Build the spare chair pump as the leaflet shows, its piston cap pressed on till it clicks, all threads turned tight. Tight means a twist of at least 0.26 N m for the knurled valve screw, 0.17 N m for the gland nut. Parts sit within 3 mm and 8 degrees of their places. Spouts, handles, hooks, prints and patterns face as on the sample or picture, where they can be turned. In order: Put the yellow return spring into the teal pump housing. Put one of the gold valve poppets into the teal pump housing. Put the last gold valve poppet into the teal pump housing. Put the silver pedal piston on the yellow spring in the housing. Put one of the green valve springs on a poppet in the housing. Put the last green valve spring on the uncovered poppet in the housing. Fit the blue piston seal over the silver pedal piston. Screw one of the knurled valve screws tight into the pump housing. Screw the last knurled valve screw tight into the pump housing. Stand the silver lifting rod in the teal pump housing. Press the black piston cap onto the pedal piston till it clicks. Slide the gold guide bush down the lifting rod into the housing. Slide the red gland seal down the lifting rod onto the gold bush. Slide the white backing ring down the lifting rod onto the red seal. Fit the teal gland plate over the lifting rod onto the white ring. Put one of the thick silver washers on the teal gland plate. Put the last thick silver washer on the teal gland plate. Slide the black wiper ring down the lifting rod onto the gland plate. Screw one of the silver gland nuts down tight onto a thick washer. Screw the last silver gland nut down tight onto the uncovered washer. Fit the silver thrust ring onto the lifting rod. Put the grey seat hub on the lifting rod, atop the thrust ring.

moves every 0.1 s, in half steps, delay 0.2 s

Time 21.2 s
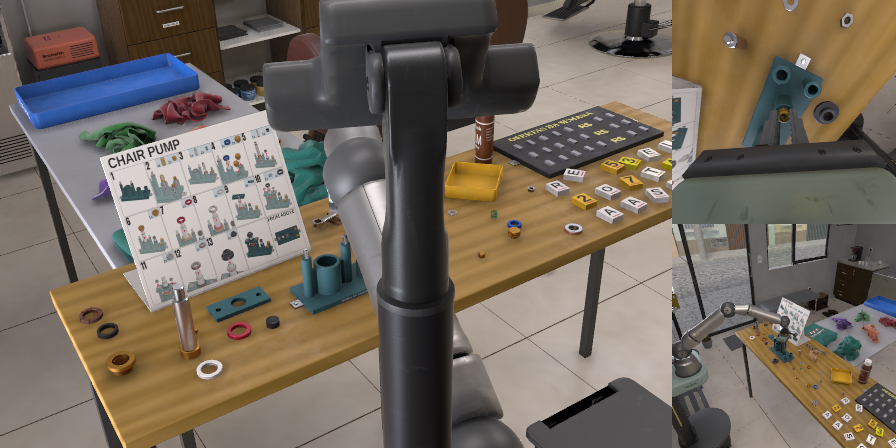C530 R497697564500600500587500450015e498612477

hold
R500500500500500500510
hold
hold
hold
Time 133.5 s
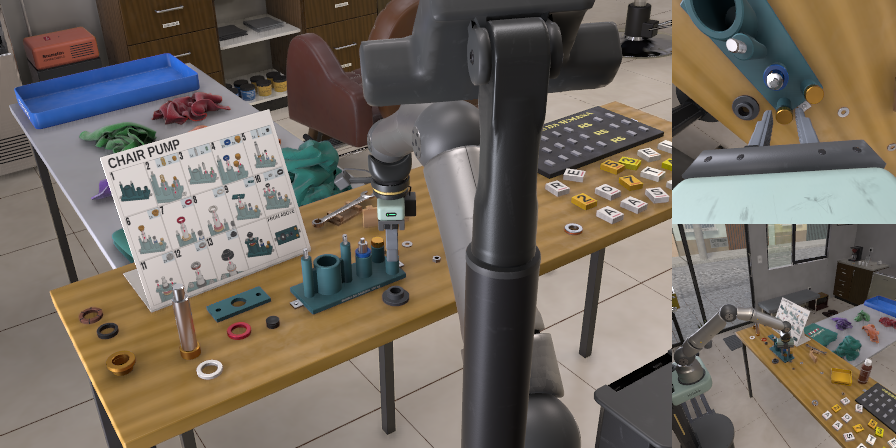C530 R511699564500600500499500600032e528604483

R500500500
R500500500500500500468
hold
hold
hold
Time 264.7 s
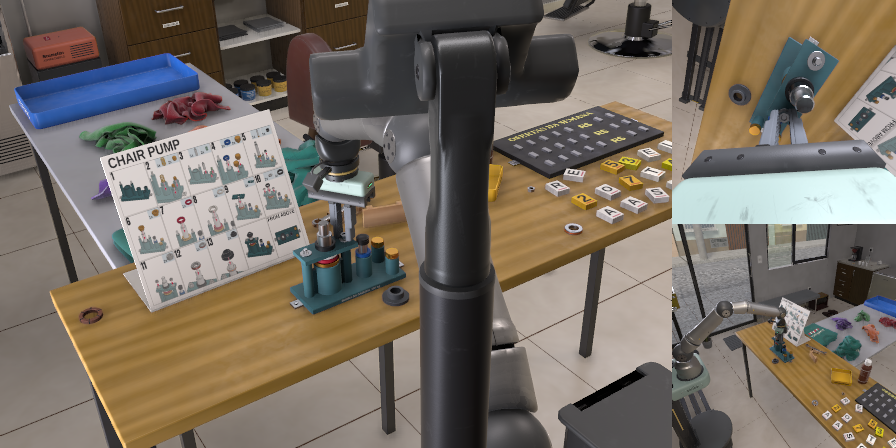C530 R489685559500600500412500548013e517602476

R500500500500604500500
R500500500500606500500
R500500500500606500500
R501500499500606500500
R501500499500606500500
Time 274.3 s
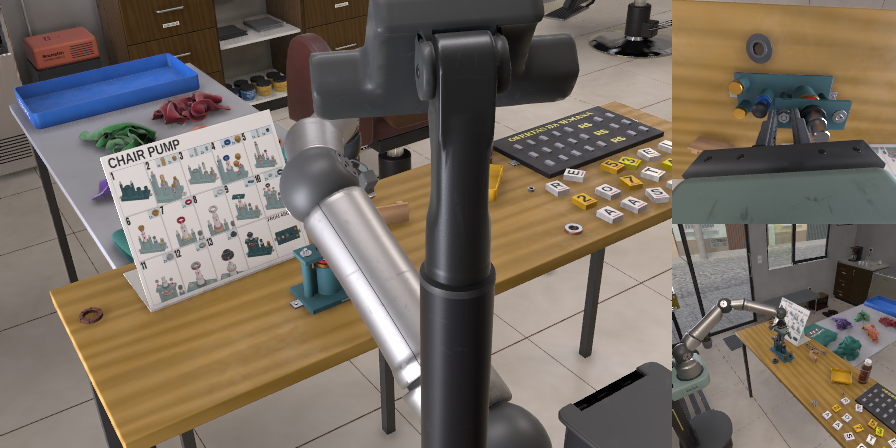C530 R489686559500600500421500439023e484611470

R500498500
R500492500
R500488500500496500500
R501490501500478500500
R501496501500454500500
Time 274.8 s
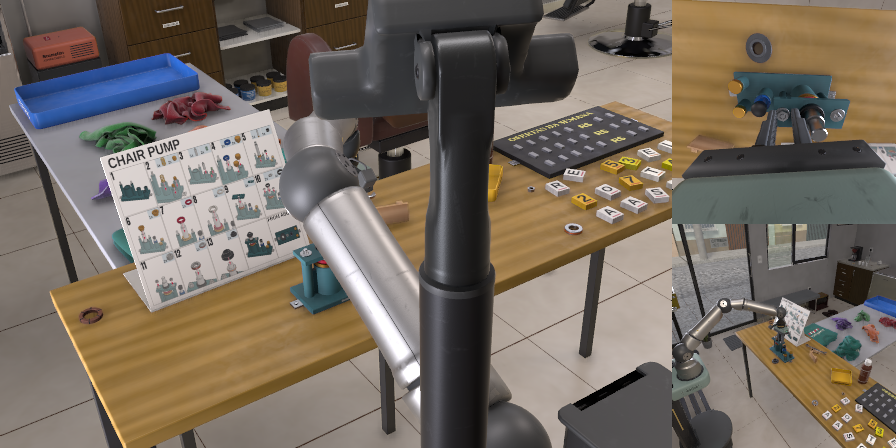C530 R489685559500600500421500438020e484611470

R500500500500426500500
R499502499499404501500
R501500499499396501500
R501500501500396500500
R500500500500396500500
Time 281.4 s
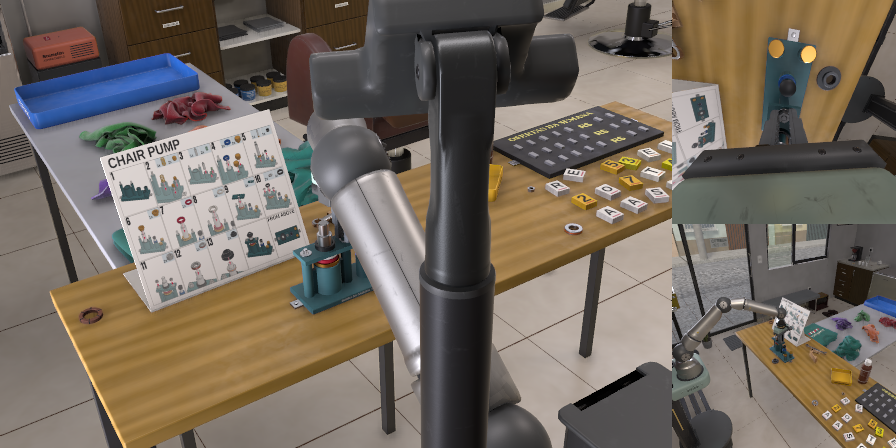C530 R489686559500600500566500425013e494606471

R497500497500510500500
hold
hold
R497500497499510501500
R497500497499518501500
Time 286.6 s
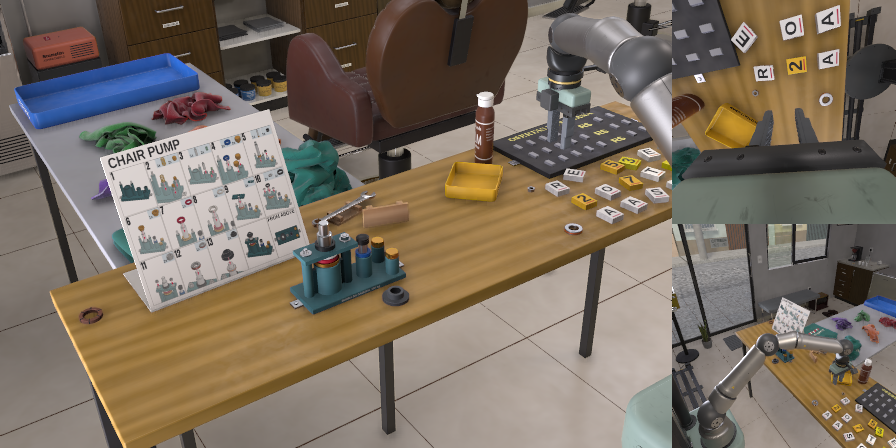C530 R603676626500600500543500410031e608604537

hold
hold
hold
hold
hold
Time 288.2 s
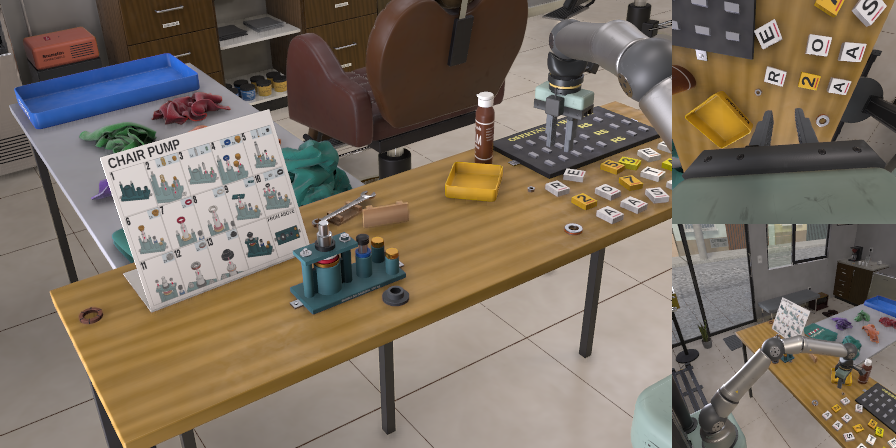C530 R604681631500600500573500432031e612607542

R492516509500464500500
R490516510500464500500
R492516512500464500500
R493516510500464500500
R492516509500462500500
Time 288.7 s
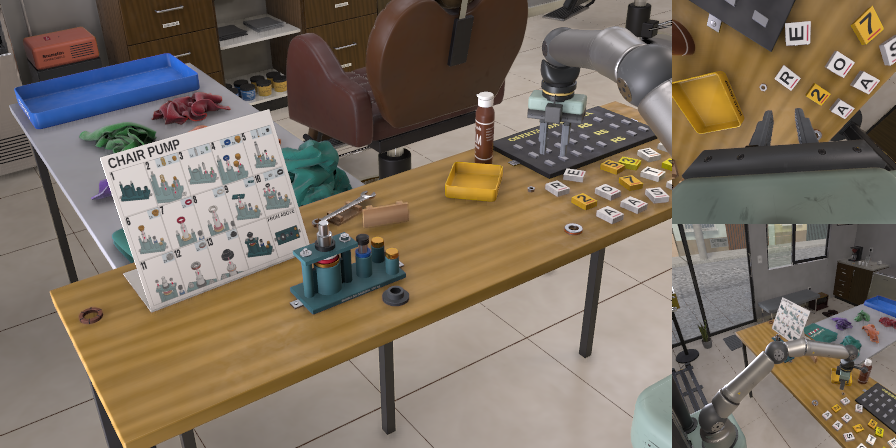C530 R601686634500600500592500461031e613611545

R492516509500462500500
R493516510500464500500
R492516512500464500500
R490516510500464500500
R492516509500464500500
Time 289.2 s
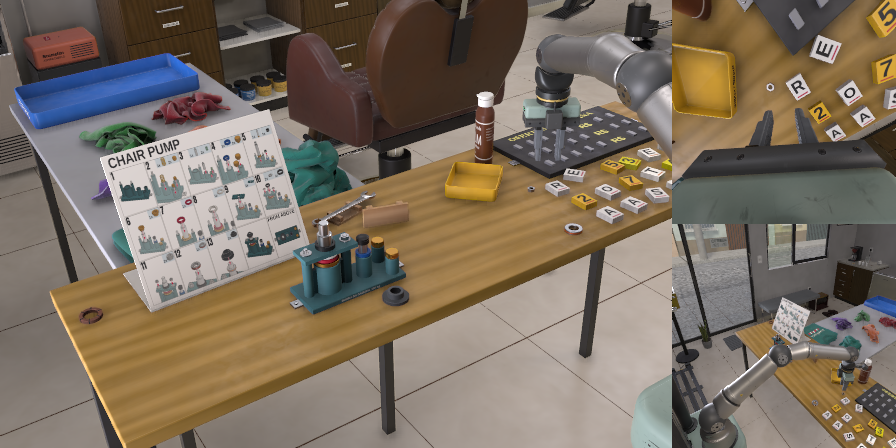C530 R599690636500600500600500496031e614615549

R493516510500464500500
R492516512500464500500
R492516509500464500500
R492518509500464500500
R493520510500464500500
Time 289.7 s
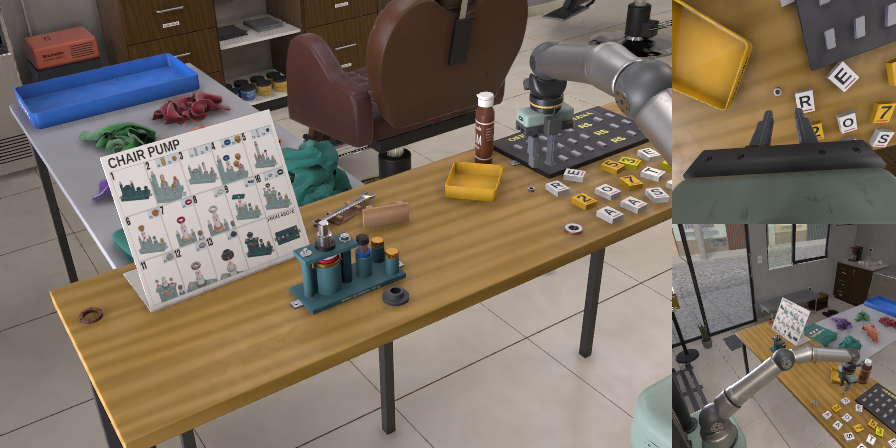C530 R597695639500600500595500531031e615620552

R492520512500464500500
R492520509500466500500
R492522509500470500500
R494522506500474500500
R496520504500482500500
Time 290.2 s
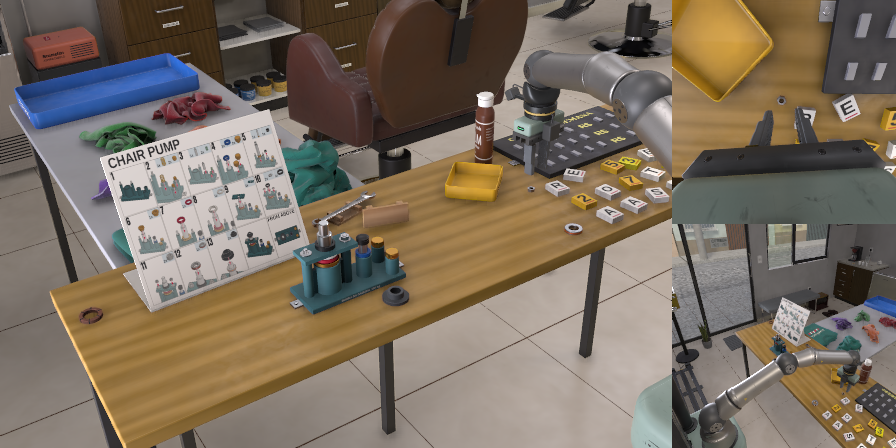C530 R595700642500600500579500561031e616626556

R497516503500490500500
hold
hold
R500500500
hold
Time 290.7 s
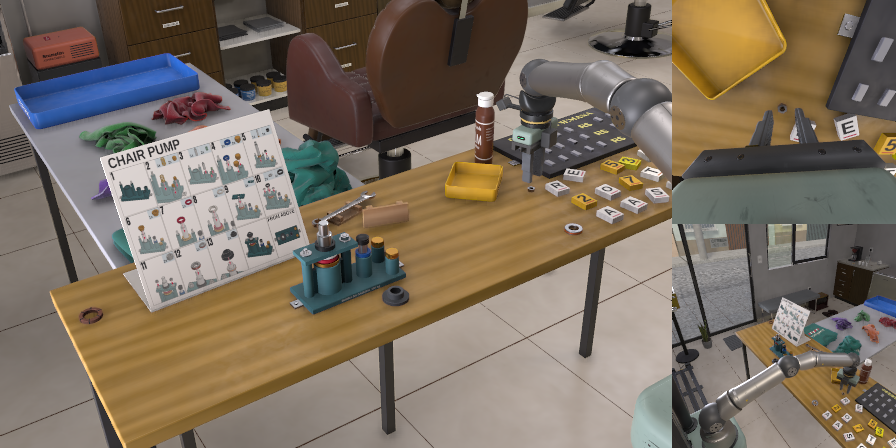C530 R594704643500600500569500572031e616629557

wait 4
R499500499
hold
hold
hold
R499506499500498500500
R500514497501496501497
R498526496501494501500
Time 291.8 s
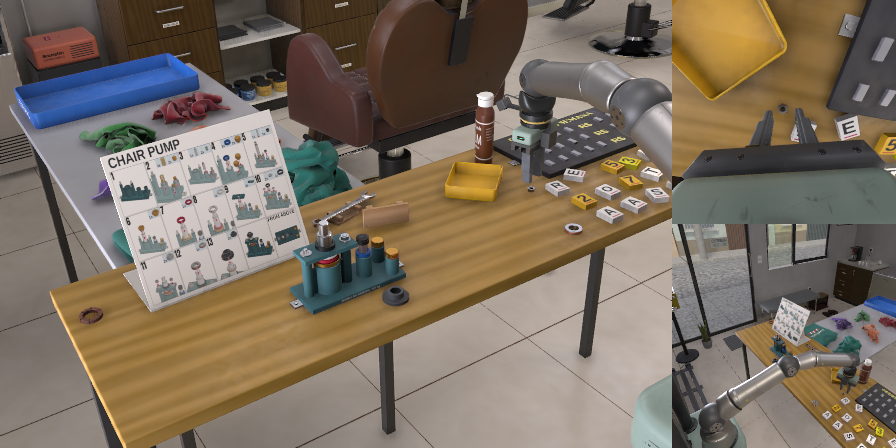C530 R594704643500600500569500572031e616629557

R497530497500494500500
R499528499
R500518500
hold
R500502500
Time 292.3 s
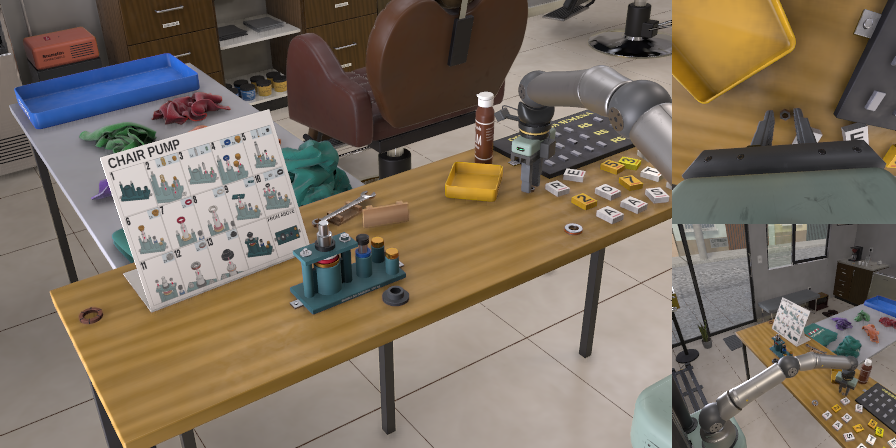C530 R593711642500600500566500575028e616630557

hold
hold
R500500500500500500472
hold
hold
hold
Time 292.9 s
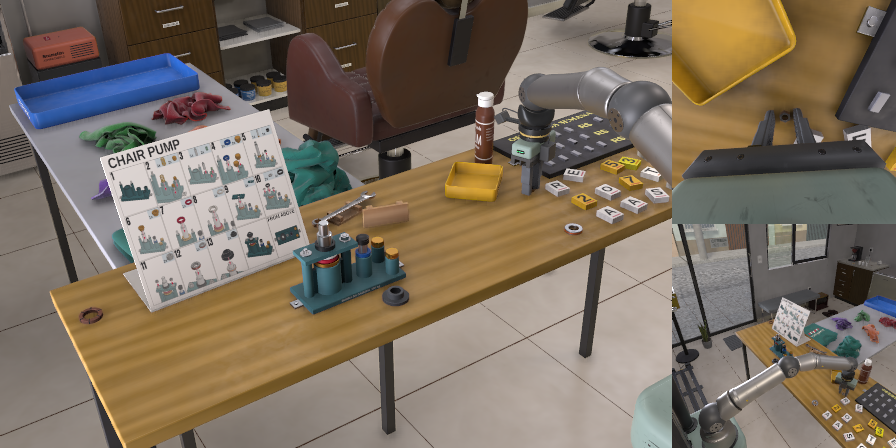C530 R593712642500600500566500575013e616630557

R500494500
R499484499
R487470490500494500500
R468458475500486500500
R448452459500478500500e474456467
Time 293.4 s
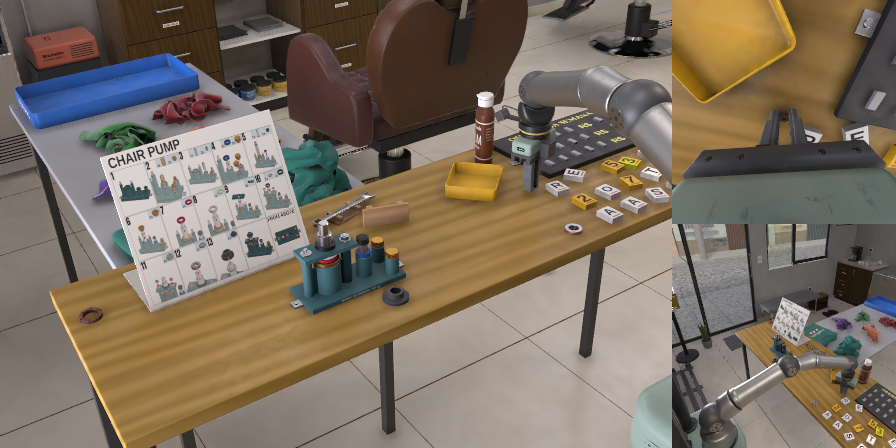C530 R593709642500600500566500575013e616630557

R432448446500472500500e468450458
R425448440500468500500e469452457
R422450440500466500500
R425458442500468500500
R434466448499472499500
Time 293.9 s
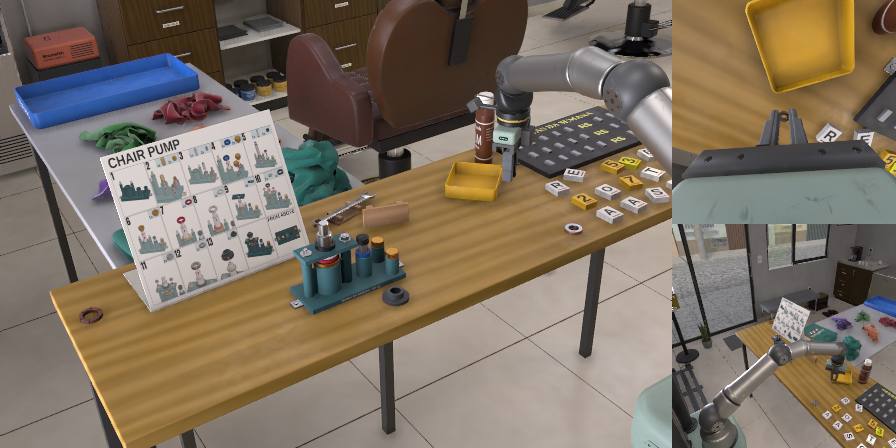C530 R576696629500600500545500589013e609618548

R451480462499480499500
R468500475499488501500
R484508488499494501500
R496504496
hold
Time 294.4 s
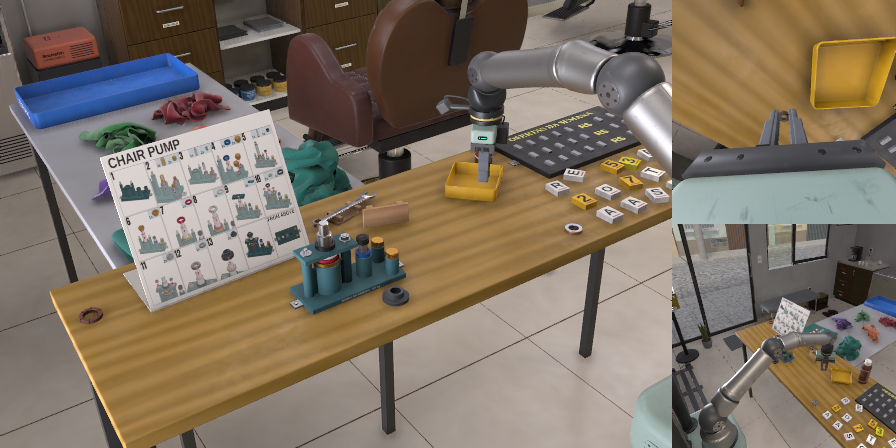C530 R562691618500600500527500596013e604612541

hold
B500501500
B500507500
B500517500
B500529500
B500540500
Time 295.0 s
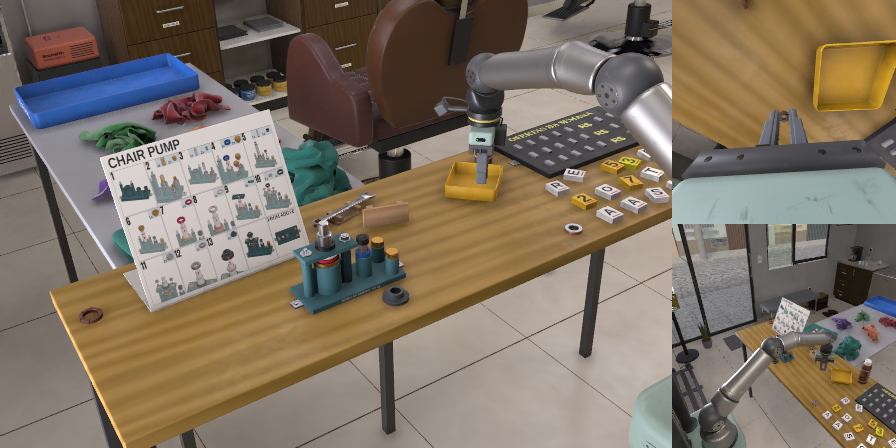C530 R561691617500600500527501596013e603612540

B500549500
B500556499
B500561499
B500564500
B500564500
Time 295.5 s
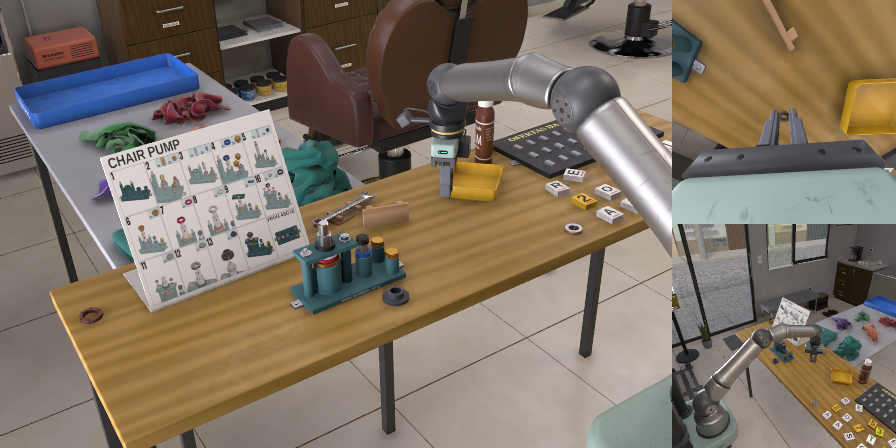C530 R539691604500600500527500596013e583612528

B500561499
B500557499
B499551500
B499544500
B500534500
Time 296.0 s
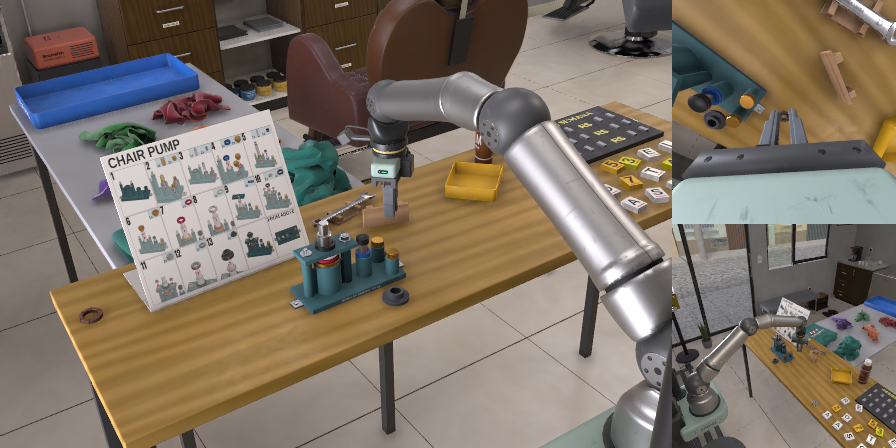C530 R510691587500600500527500596013e554612511

B500522500
B500510500
hold
hold
hold
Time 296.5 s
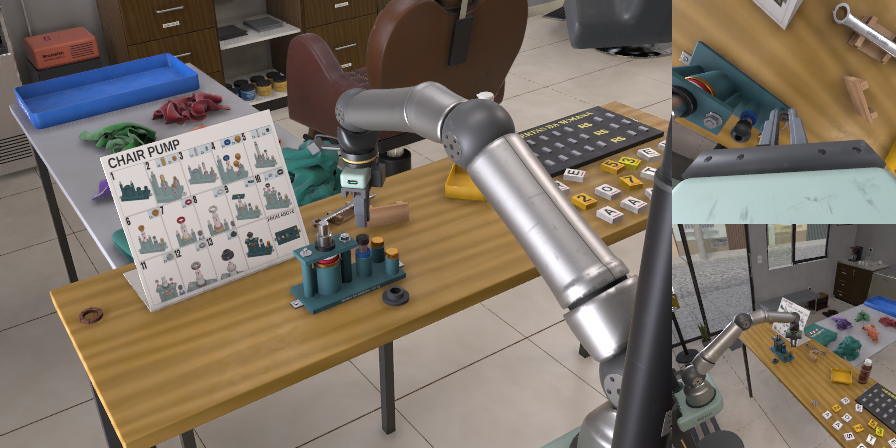C530 R498691580500600500527500596013e539612503

hold
R500490500
R499476499500498500500
R494456492500490500500
R487442485500482500500
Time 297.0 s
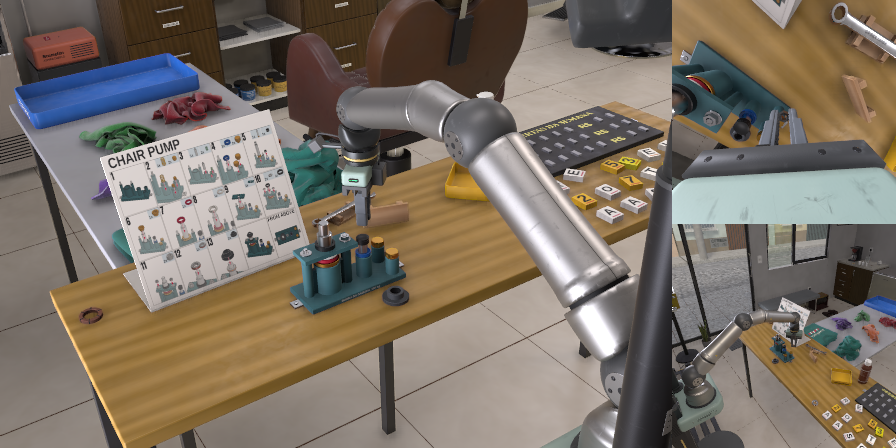C530 R498689581500600500527500596013e540612503

R481444476500472500500
R475454471500466500500
R472464468500464500500
R472472468500462500500
R474480467499462499500
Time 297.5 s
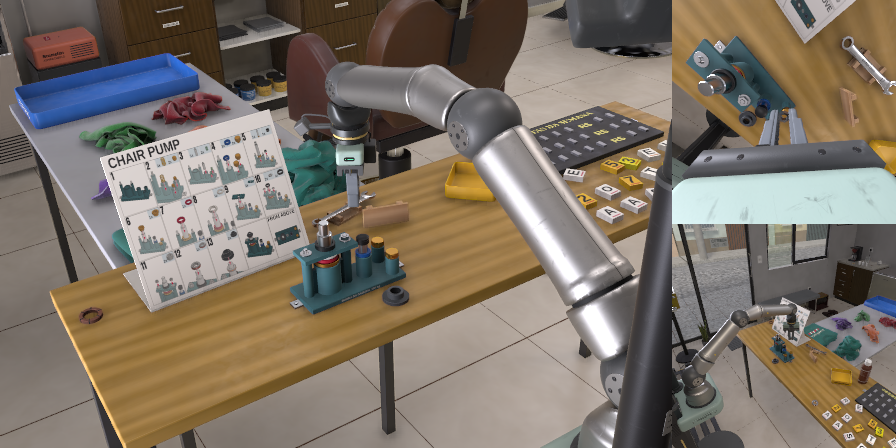C530 R493676575500600500503500600013e541607499

R475482468500464500500
R474484470500464500500
R474488470500462500500
R474490470500462500500
R475488468500464500500
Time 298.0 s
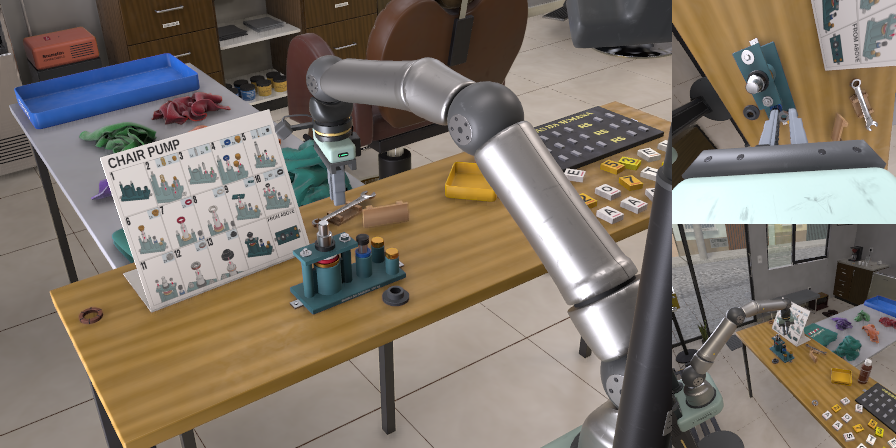C530 R486670566500600500468500595013e540603494

R472490468500464500500
R474494470500462500500
R475496468500462500500
R475500468500464500500
R472510468500464500500
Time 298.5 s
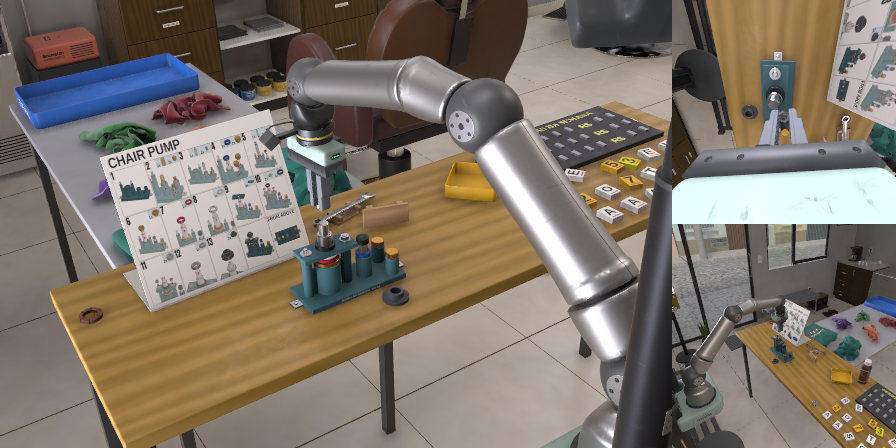C530 R479668557500600500436500577013e539600491

R474520470500464500500
R480534475500470500500
R484544482499478501500
R491540489499486501500
R496528496500494500500
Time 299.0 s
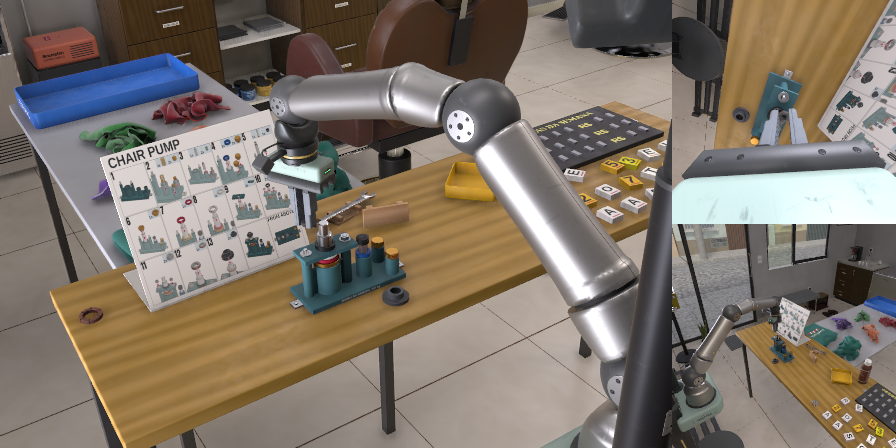C530 R472674550500600500415500553013e538600489

R500514500
R500506500
hold
hold
hold
hold
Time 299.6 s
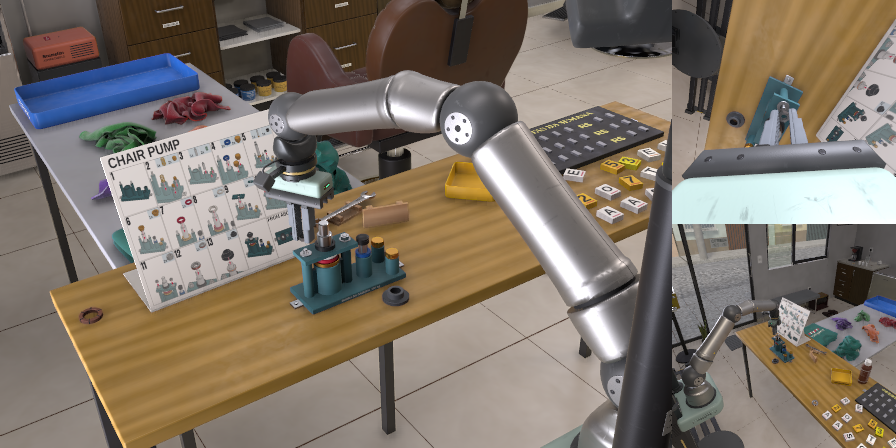C530 R471679549500600500413500550013e537601490

hold
hold
hold
R501500501
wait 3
R500508500
R501516499
R501522499
R501524501
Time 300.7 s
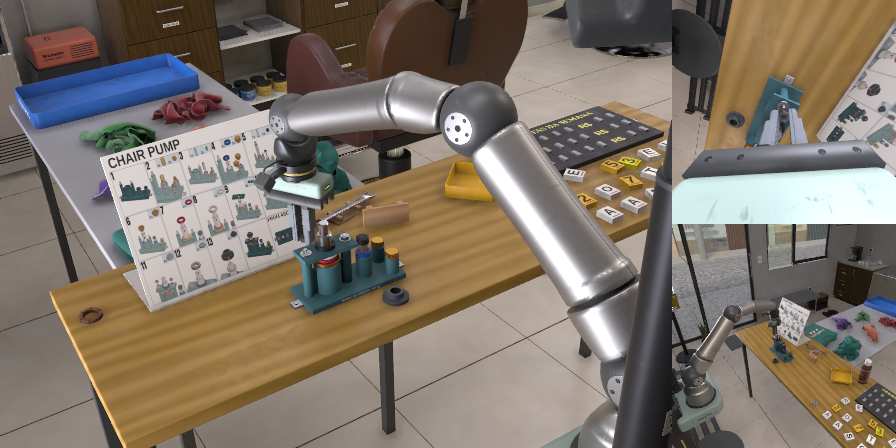C530 R471680549500600500413500550013e537601490

R501522501
R500514500
R500510500
hold
hold
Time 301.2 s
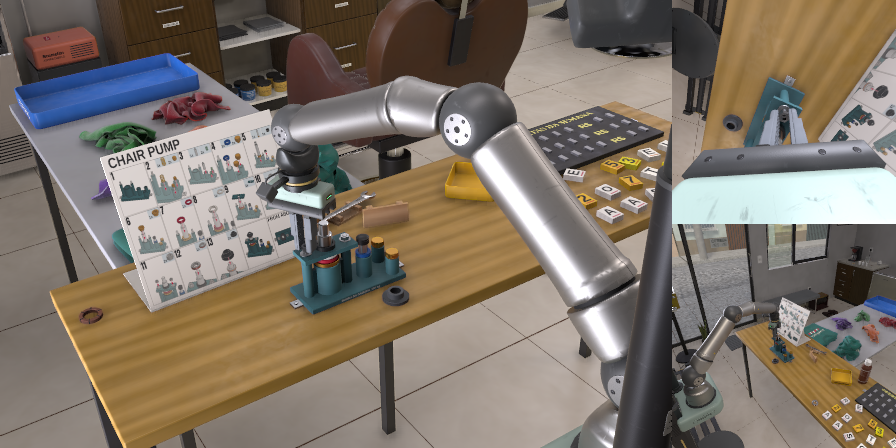C530 R472684549500600500413500550013e537601490

R500506500
R499502499
R499500499
R499496499
hold
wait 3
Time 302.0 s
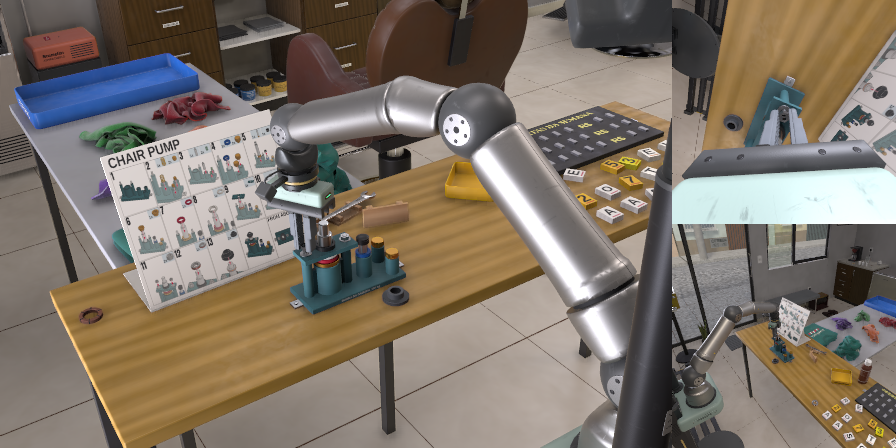C530 R472683549500600500413500550013e537601490

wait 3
R499502499
R499504499
R500506500
R499508501
R499506501
R500504500
hold
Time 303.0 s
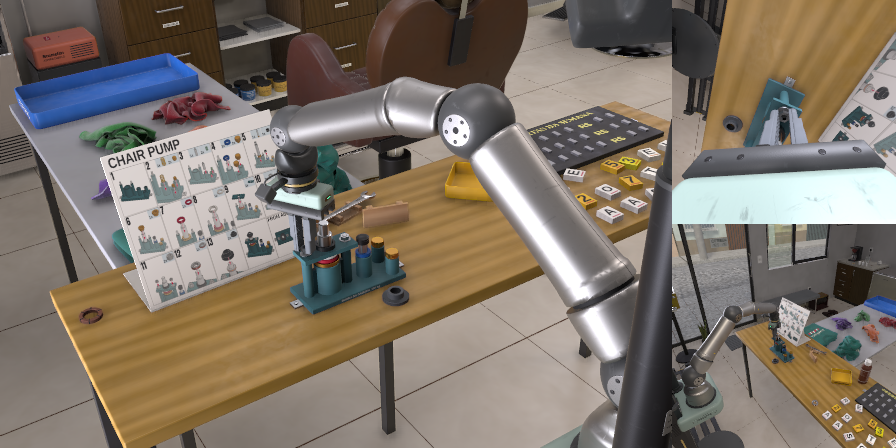C530 R471685548500600500413500550013e536602490

hold
R500504500500522500500
R500504500500548500500
R500504500500574500500
R500504500500594500500e481500479
R500504500500604500500
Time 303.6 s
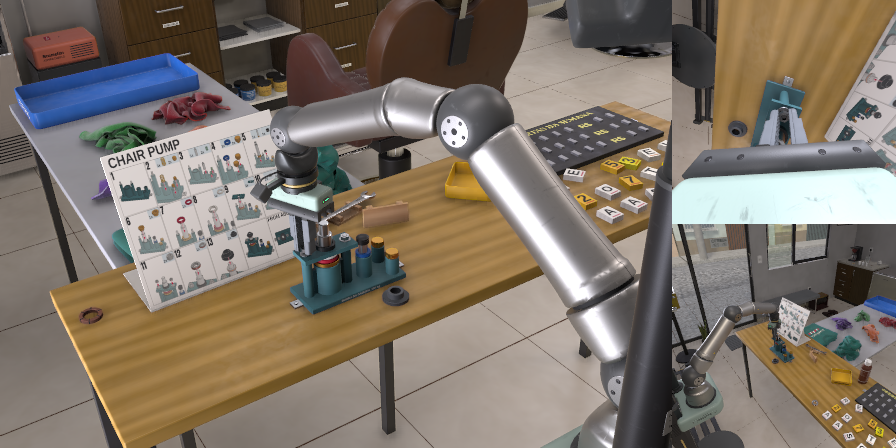C530 R471685548500600500423500564013e536602490

R500504500500606500500
R500504500500606500500
R500504500500606500500
R500504500500606500500
R500504500500606500500
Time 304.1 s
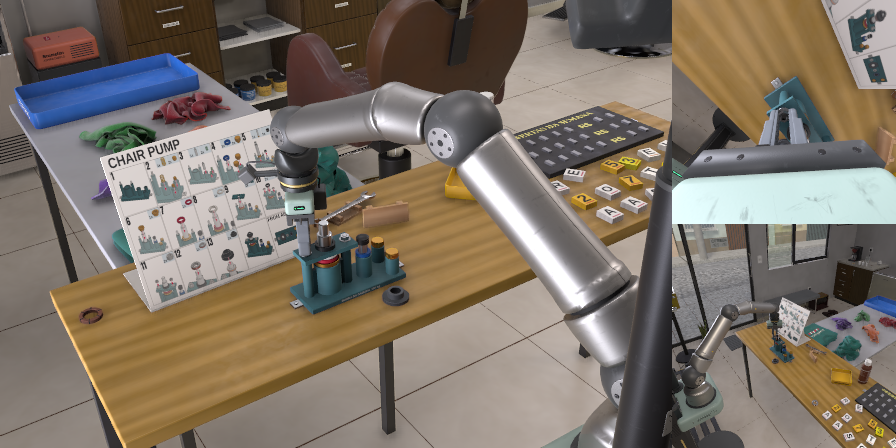C530 R471685549500600500507500600013e531602485

R500504500500606500500
R500502500500606500500
R500502500500606500500
R500502500500606500500e477506478
R500502500500604500500
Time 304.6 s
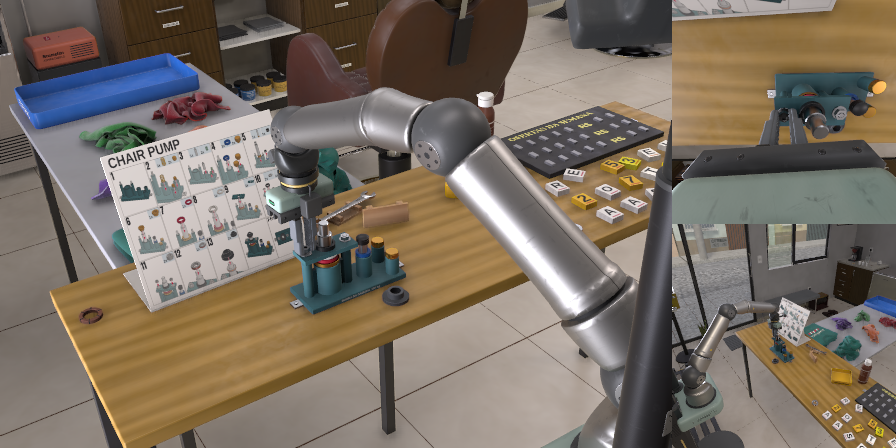C530 R471685549500600500588500548013e527603481

R499502499500604500500
R499502499500604500500
R499502499500604500500
R499502499500604500500
R499502499500604500500
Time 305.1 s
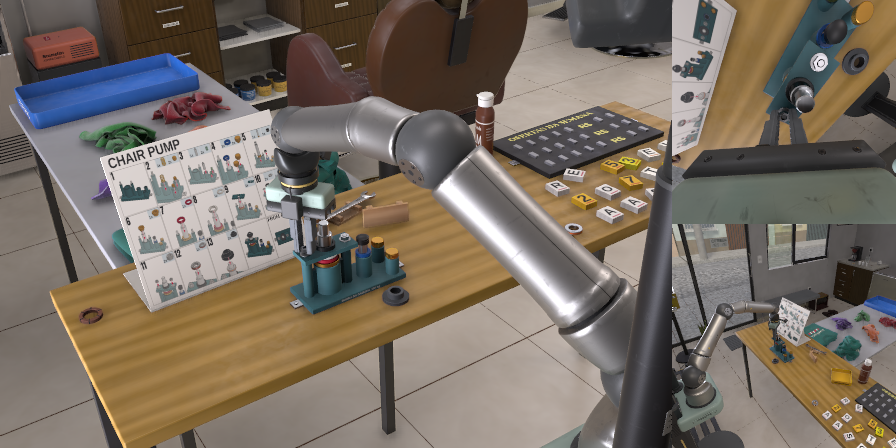C530 R472685549500600500588500452013e521604476

R499502499500604500500
R499502499500604500500
R499502499500604500500e477516481
R499500499500602500500
R499500499500582500500
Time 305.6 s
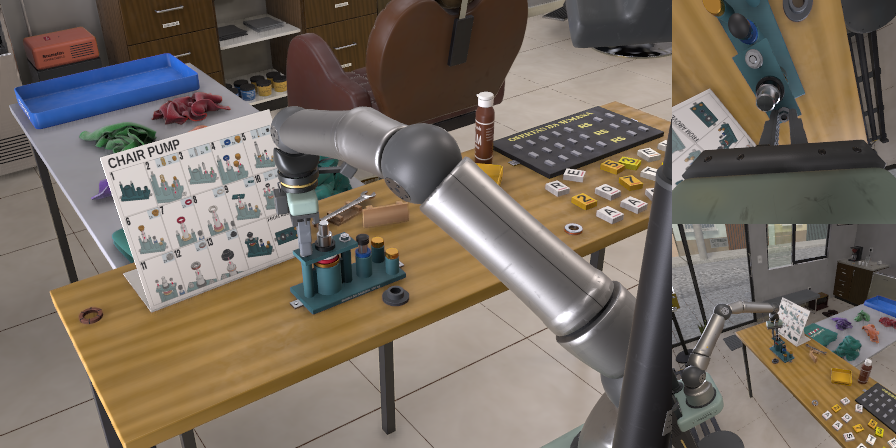C530 R472685549500600500507500400013e516607472

R499500499500558500500
R499500499500532500500
hold
hold
R499500499500498500510
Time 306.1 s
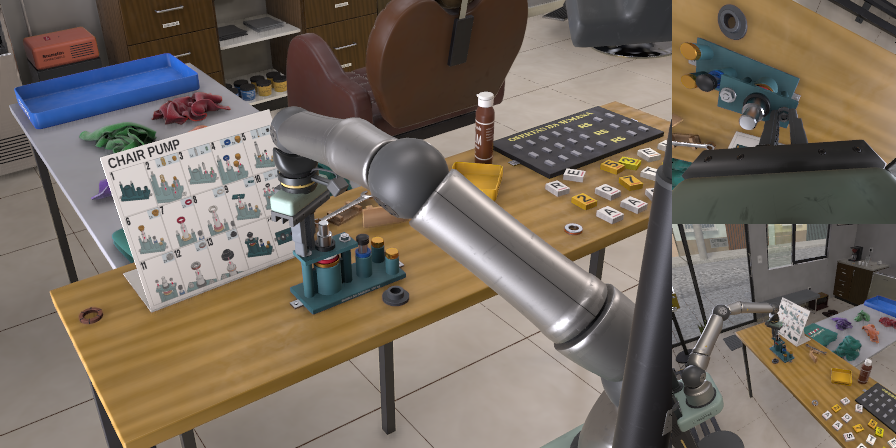C530 R472685548500600500444500417013e512610469

R499500499500498500507
hold
hold
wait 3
R501496501
R501492501500496500500
